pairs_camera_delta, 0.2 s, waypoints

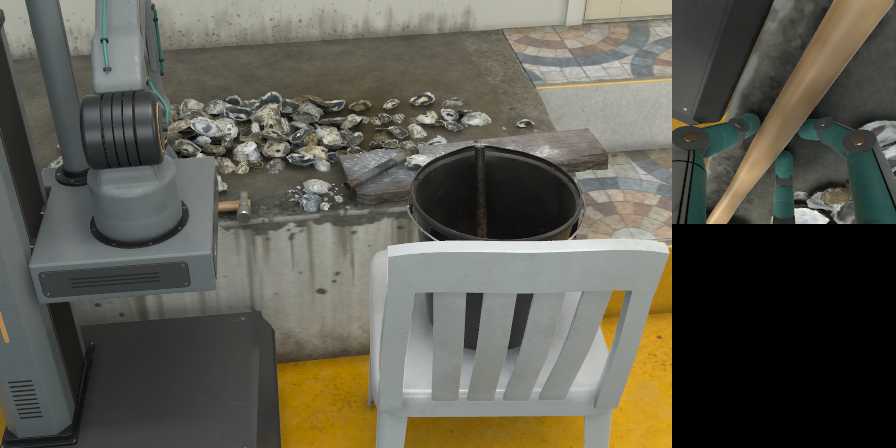R -366 -36 1935, 3 81 58, -10 -58 81, 37, tips 0 -34 146, 20 12 146, -20 12 146. Camera 1526, -2 -81 -58

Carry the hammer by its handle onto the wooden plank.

grip=-5 thumb thumb_x=+0 thumb_y=+0 thumb_z=+0 index index_x=-4 index_y=-3 index_z=+0 middle middle_x=+4 middle_y=-2 middle_z=+0
